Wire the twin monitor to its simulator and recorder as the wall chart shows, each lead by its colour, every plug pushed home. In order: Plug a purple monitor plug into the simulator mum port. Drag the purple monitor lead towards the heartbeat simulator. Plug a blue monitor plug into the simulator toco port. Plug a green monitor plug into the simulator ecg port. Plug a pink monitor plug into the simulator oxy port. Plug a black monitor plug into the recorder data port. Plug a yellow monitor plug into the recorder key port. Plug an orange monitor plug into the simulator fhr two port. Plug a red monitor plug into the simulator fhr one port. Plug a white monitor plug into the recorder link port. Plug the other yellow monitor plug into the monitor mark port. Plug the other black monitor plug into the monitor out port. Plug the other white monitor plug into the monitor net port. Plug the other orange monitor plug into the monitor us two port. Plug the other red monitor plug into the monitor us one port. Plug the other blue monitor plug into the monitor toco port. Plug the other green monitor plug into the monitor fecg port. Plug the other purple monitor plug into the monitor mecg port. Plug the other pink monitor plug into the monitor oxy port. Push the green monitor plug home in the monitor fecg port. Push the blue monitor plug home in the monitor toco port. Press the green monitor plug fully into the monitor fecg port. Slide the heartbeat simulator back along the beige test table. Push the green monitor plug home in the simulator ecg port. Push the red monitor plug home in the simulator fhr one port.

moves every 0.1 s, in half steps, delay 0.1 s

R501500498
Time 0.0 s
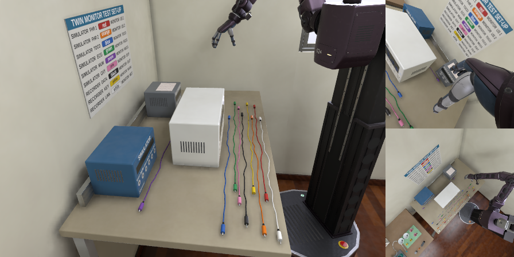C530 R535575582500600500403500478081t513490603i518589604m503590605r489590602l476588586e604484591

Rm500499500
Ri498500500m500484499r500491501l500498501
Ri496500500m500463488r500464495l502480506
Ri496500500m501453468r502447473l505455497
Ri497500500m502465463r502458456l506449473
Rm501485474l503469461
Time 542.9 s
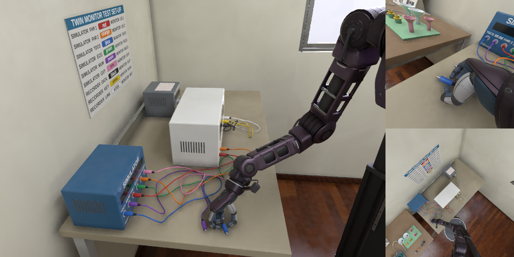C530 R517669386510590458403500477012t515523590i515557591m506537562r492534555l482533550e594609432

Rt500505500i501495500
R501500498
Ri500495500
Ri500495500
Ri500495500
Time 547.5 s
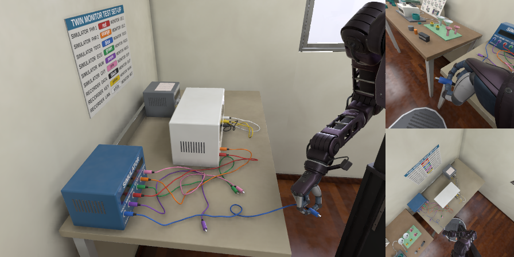C530 R577648387516589457402508480002t515528590i516547591m506538553r492536547l482535543e644592452

R486456593501556491500t503518489i504484489e540454526
R485462597500556490500i504483488
R484466602498556489500t503519489e534458517
R483474603497554490500e526460519
R482480605497554490500e522468513
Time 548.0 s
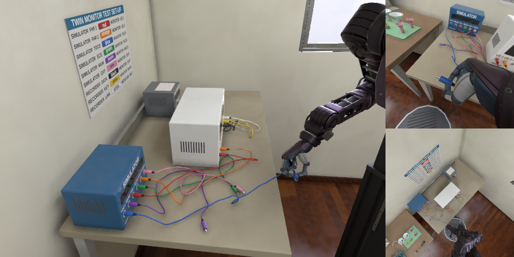C530 R572638413502587451405517528002t516528590i516547591m506538553r492536547l482535543e653581458

R480484608496556492500e520478502
R480488608496556492500e516486499
R478494607496556492500
R476498606493556493500
R473504601492556494500
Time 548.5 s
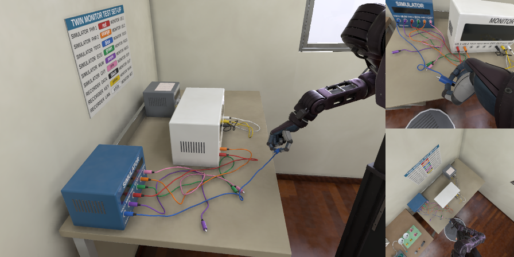C530 R566635441483585450431526567002t516529590i516547591m506538553r492536547l482535543e655578458

R469510596492556494500
R466518586492556494500
R462522578492556497500e459546488
R457528570492554497500e450550484
R454532565491556499500e441548493
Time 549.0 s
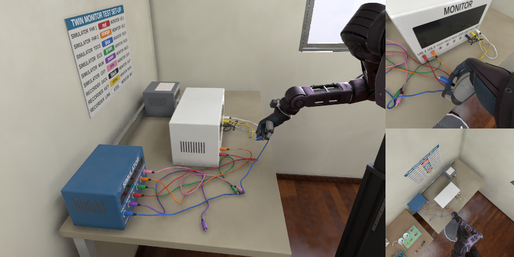C530 R556640464463582456472535589002t516529590i516547591m506538553r492536547l482535543e647588456

R451536559491556499500e435542498
R449538555491554499500e429546493
R446540552491554499500e421548483
R445542547491550499500t501518489
R446546535496536499500
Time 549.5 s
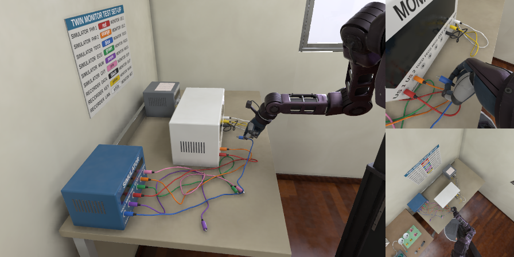C530 R542650479446579470516544588002t516529590i516547591m506538553r492536547l482535543e628599453

R451548521498520499500
R460542511500508500500
R472530505
R486516500
Rt502516490i504484489
